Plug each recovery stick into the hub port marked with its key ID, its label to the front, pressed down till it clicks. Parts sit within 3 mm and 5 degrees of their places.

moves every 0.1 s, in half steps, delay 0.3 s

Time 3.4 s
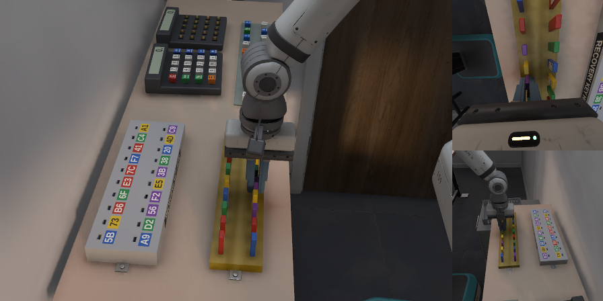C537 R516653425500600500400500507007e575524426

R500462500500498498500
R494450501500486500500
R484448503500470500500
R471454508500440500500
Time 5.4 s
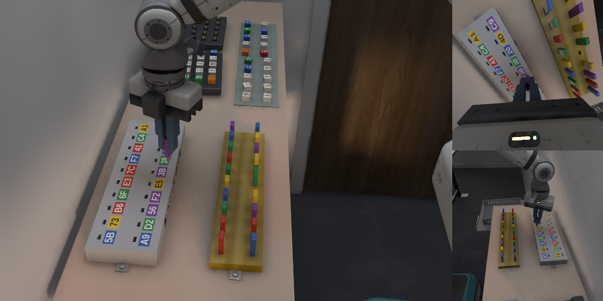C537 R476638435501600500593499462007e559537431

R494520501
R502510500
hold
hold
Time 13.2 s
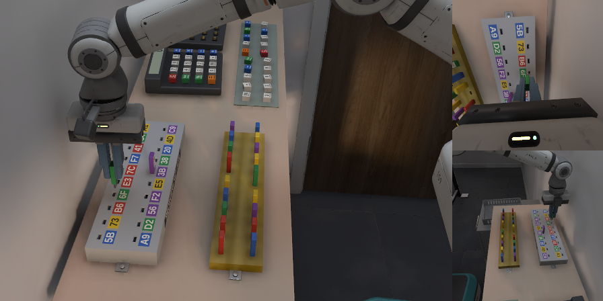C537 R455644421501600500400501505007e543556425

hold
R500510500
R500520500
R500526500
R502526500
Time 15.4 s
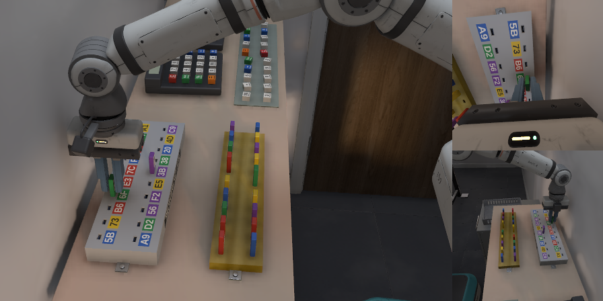C537 R455650421500600500400500507012e541560424

R560438496
R584464493
R600490492
R605498493
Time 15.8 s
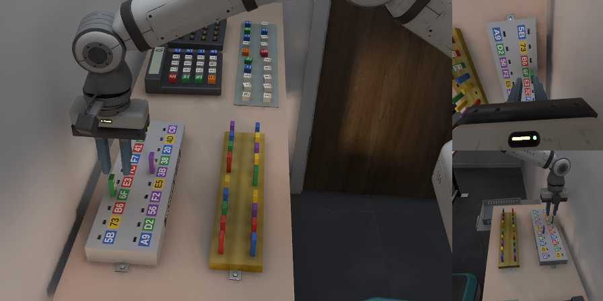C537 R459638421500600500400500507022e546553424

R605498493
R604500491
R596508490
R582518493
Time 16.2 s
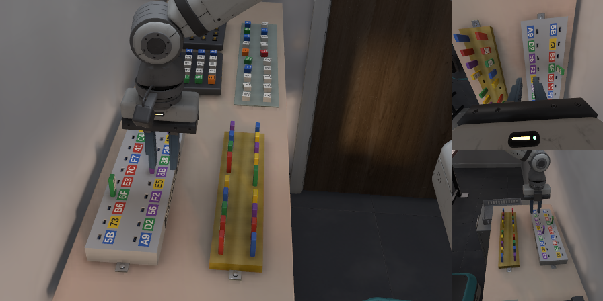C537 R480636419499600500400499507022e560536424

R562528495
R540534498
R522532499
R508526500
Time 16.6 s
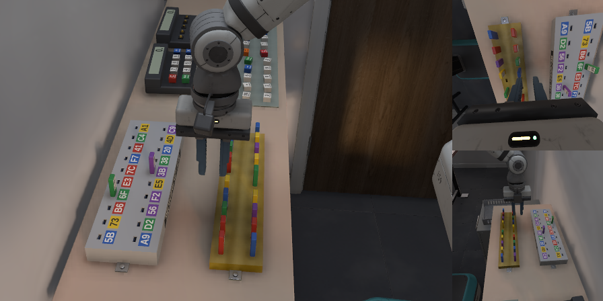C537 R499638418499600500400499507022e572526423

R502516500
hold
hold
R500500500
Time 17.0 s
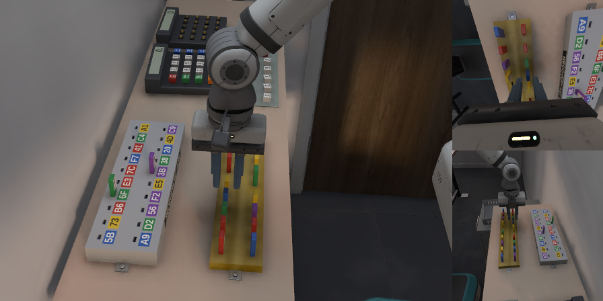C537 R503645418500600500400500507022e573525423

hold
R500510500
R500528500
R500540502
R500538502
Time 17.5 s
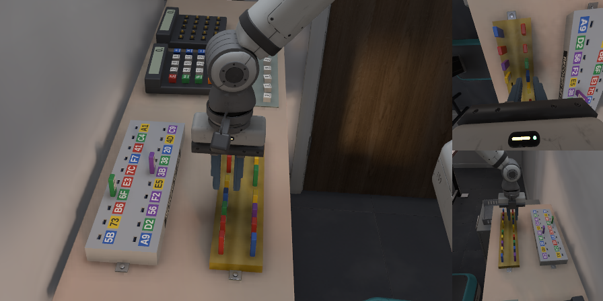C537 R503645417500600500400500507022e572526423

R500526500
R500512500
hold
hold
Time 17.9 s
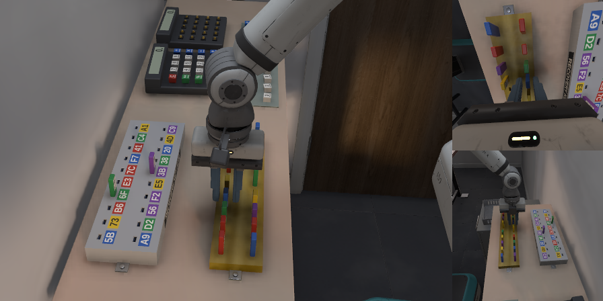C537 R503653418500600500400500507022e568529423

R502500500500500500478
hold
hold
hold
hold
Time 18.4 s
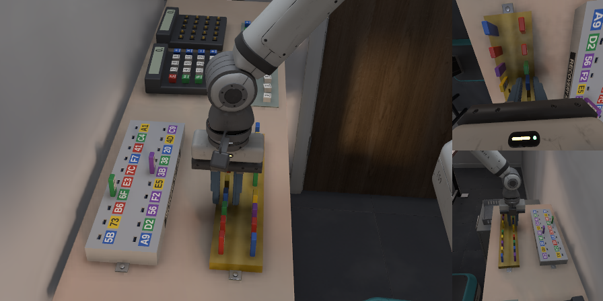C537 R503653418500600500400500507022e568529423

hold
R500486500
R500462500
R489436506
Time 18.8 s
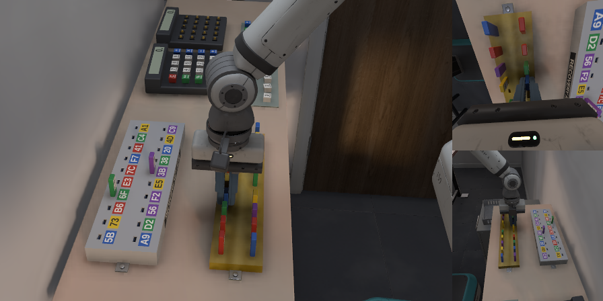C537 R503654418500600500400500507007e568529423

R469418519
R442426536
R420452549
R406480558
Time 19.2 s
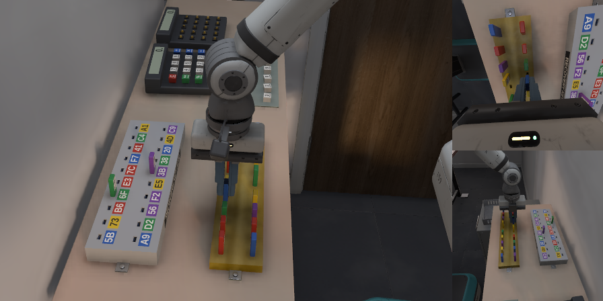C537 R502646418500600500400500507007e571527423

R400494561
R402500561
R402500561
R407508556
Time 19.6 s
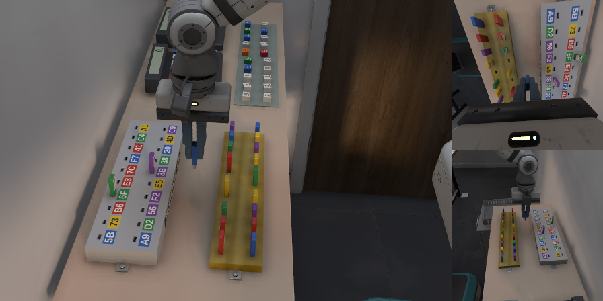C537 R487635427500600500400500507007e566530428

R417518552
R437530540
R460540525
R482542510
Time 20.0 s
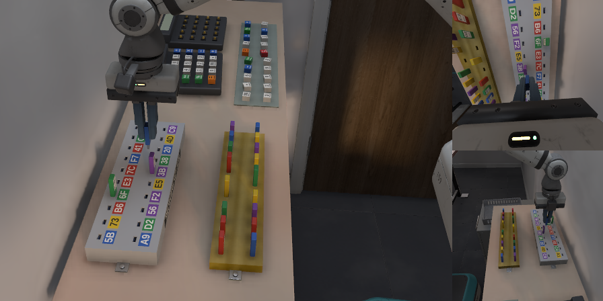C537 R466635440501600500400501507007e552544433

R495532503
R500518500
R502506500
hold
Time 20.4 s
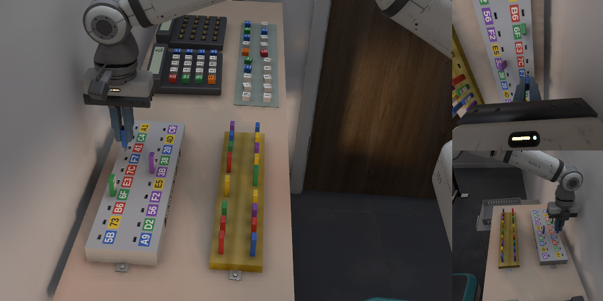C537 R456643445500600500400500507007e544556436

R500500500
hold
R500504500
R502510500
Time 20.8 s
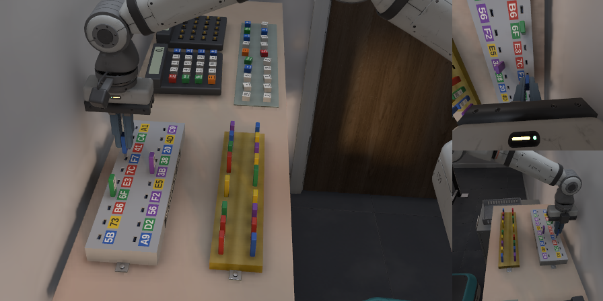C537 R456645446500600500400500507007e543557437

R502518500
R500524500
R502526500
R502528500
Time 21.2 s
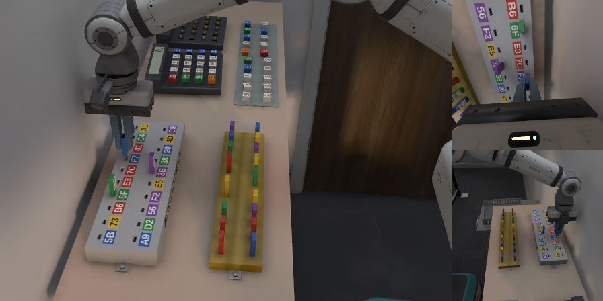C537 R456647446500600500400500507007e543557437

R502528500
hold
R502520498
R502506498
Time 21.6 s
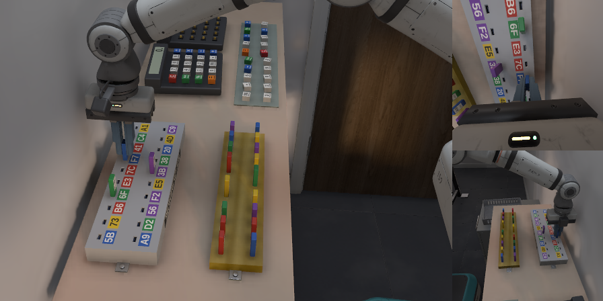C537 R456650446499600500400499507007e542559437

R502500500
R502498500
hold
hold
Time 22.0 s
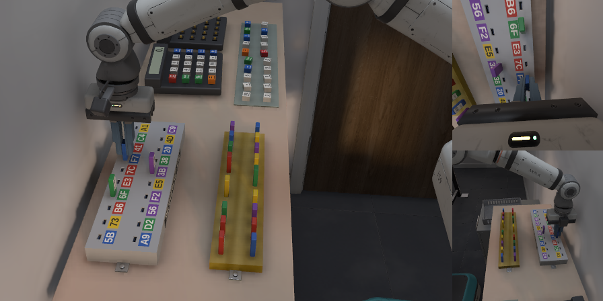C537 R456650446500600500400500507007e543559437

R500500500500500500510
R500500500500500500509
hold
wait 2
R500496500500500500507
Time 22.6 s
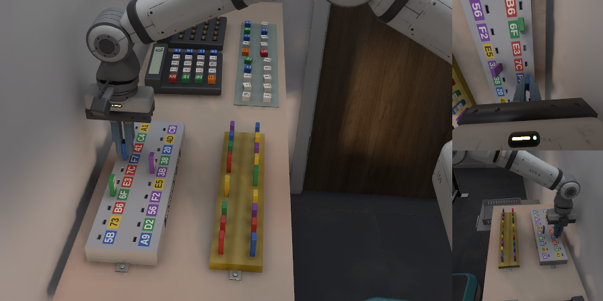C537 R456650446500600500400500507014e543559437

R500478500
R504458499
R522436498
R544430495
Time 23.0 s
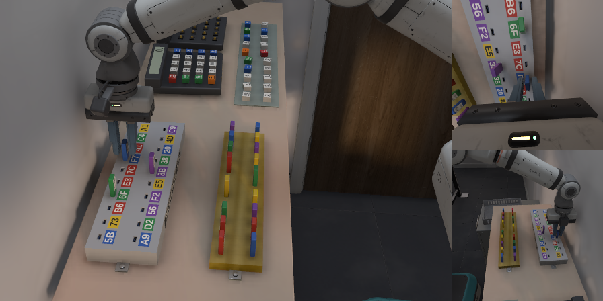C537 R456649446500600500400500507022e543559437

R572448493
R594478493
R605496493
R607498492
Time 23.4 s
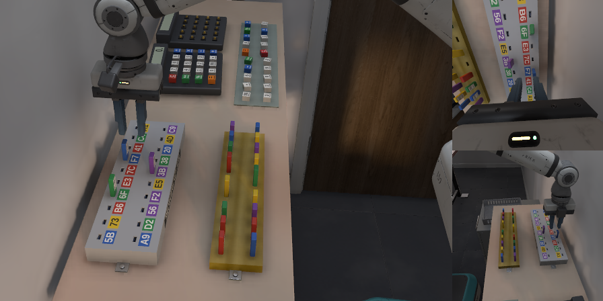C537 R462637445499600500400499507023e548550436

R605500493
R600504492
R589512494
R573522495
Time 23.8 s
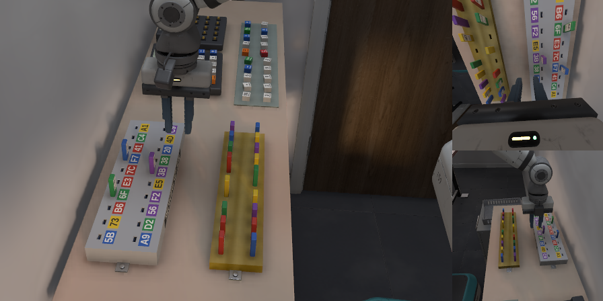C537 R484636443499600500400499507023e563533435

R550532496
R530536498
R514530499
R504522499
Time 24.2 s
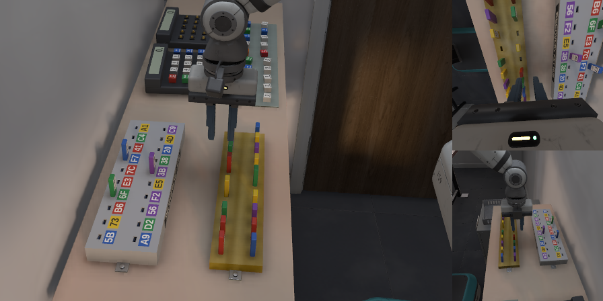C537 R502639442499600500400499507023e574525434

R502510500
hold
hold
R500500500
